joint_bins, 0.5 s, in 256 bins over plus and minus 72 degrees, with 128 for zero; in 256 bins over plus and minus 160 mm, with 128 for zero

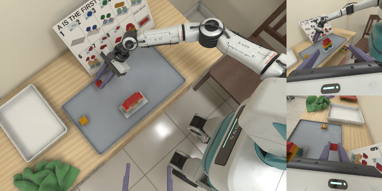R joints 76 15 -88 49 -62 44 -54, 669 24 79, 26 69 -67, 94 -35 0, 31. L joints -18 33 48 141 111 -90 145, 303 221 243, 41 -82 -41, -89 -46 2, 128. Torso joints 336. Camera 357 168 1029, 11 -20 -97, -86 -50 0

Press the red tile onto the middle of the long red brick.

146 154 113 188 109 114 175 0 128 128 128 128 128 128 128 255 128
